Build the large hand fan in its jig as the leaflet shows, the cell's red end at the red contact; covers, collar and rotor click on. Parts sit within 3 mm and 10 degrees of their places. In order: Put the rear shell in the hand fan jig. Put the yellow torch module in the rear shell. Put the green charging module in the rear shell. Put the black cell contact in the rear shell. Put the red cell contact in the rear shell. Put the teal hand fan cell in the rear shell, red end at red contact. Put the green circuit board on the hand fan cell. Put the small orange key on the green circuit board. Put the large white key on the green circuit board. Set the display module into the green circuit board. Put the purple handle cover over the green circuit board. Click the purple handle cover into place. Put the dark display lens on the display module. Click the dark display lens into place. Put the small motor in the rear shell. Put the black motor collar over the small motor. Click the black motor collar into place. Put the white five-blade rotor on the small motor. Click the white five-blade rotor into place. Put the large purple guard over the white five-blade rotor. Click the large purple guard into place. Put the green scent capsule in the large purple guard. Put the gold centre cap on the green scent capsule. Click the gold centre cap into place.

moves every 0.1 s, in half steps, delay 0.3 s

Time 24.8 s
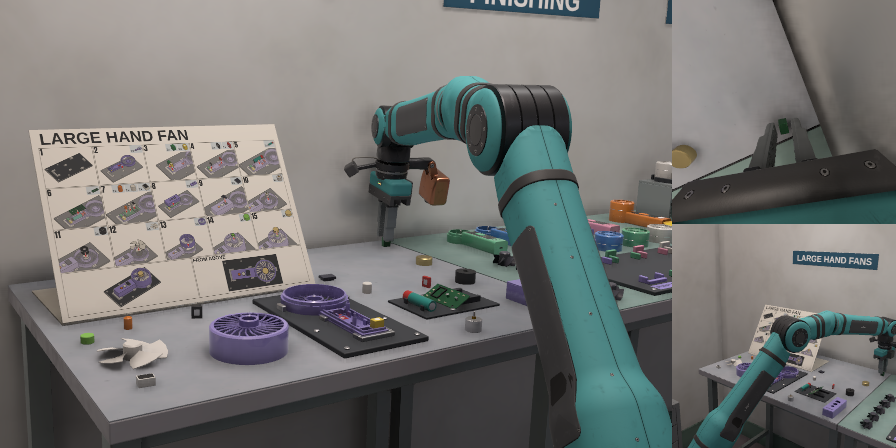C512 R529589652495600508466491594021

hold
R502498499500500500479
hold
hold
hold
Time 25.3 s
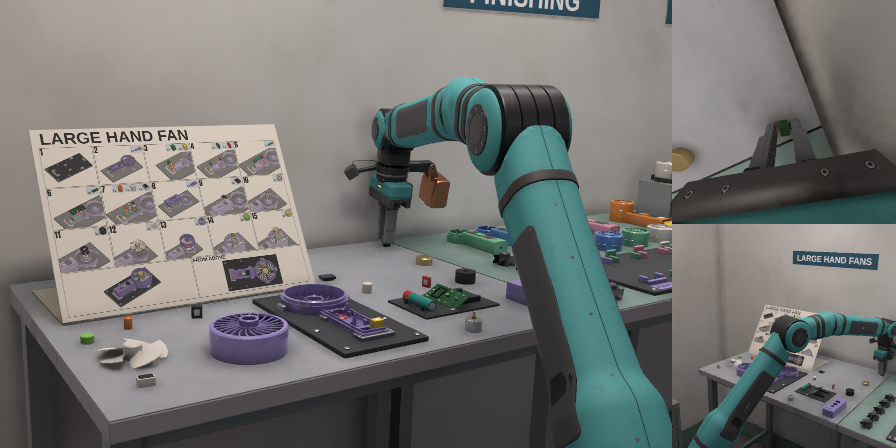C512 R529590652495600508466491594012

hold
hold
R499480489
R497462477
R494438446499498498500
R492428413499496498500
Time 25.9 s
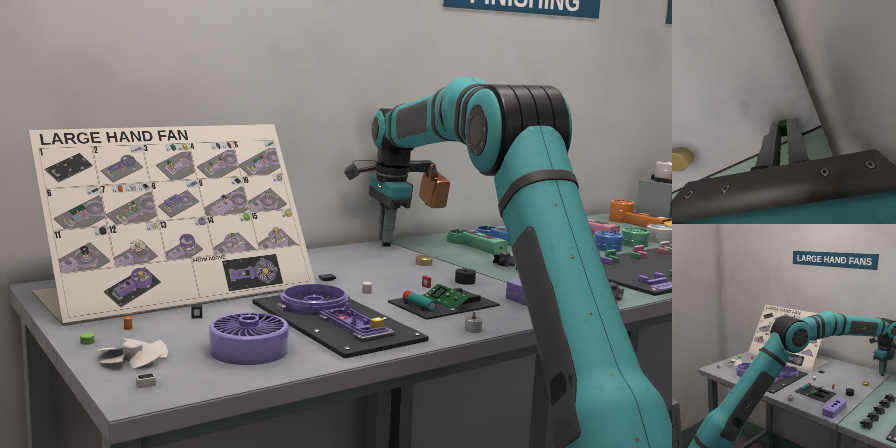C512 R529590652495600508466491594011

R487438378497494499500
R483460355497494499500
R481482342497494499500
R482494339497494499500
R483496337497494499500
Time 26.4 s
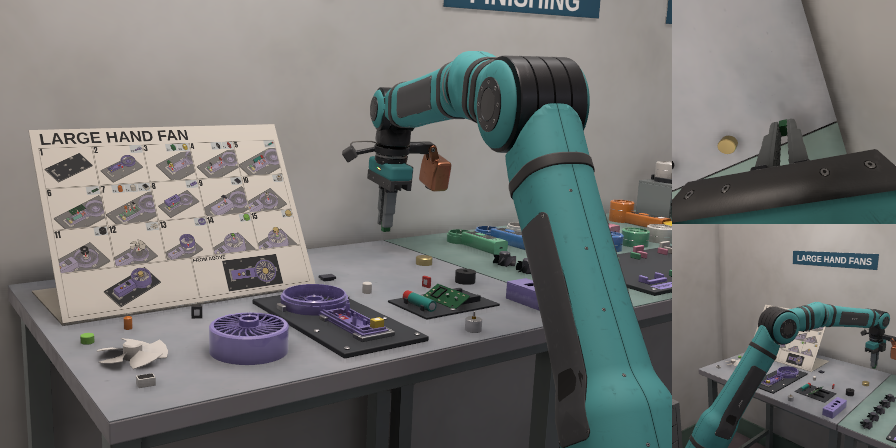C512 R527578632495600507463492593011

R483498337496492500500
R484498338496492500500
R482498339495492498500
R482496339496494497500
R481496338496494497500
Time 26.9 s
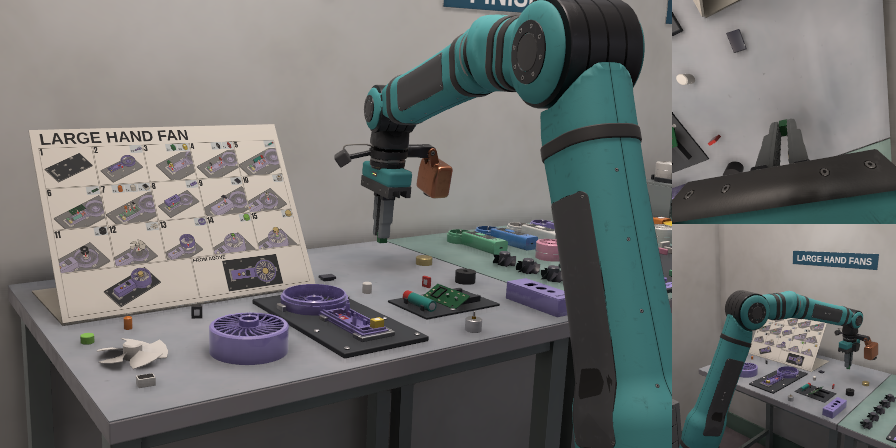C512 R523578598495600505459494591011

R483496337497494499500
R483498337497494499500
R484498338496494500500
R482498339496494500500
R482496339496492500500
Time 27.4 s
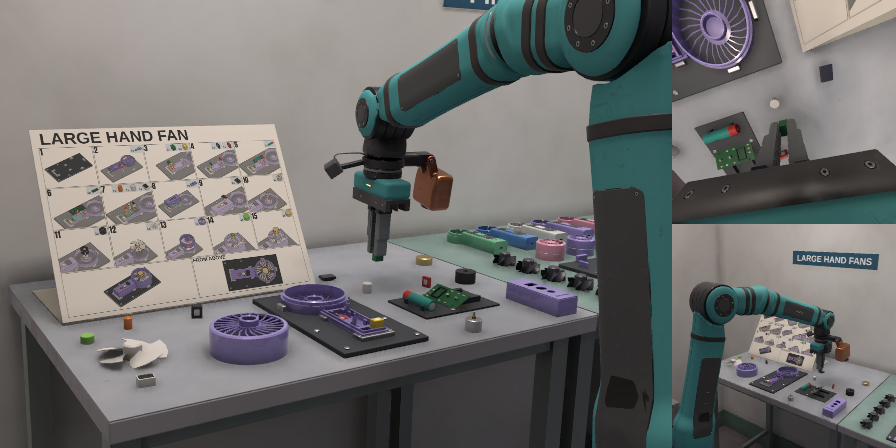C512 R519577566497600503455496589011

R482496339497492499500
R482496339497492499500
R484498343497494499500
R486504363496494500500
R488512388
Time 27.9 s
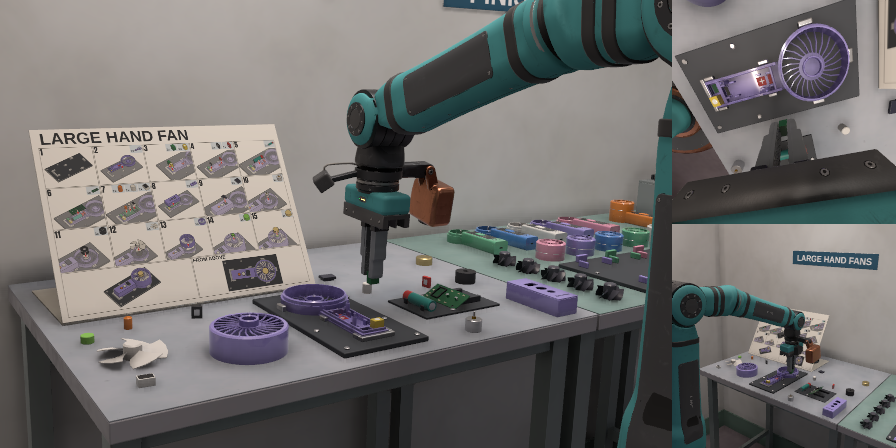C512 R515578532497600501451498587011

R493524427497496499500
R496532459
R498526483
R500518496
hold
